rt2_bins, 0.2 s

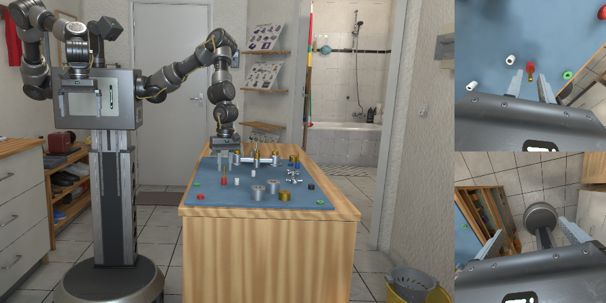R 453 61 1144, 0 0 -100, 0 -100 0, 110. L 389 567 941, 0 0 -100, 21 -98 0, 30. Base. Camera 1725 524 1292, -98 4 -21, 3 100 3

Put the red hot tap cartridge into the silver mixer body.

0 128 128 128 128 128 128 0 128 128 116 128 128 128 185 128 128 128
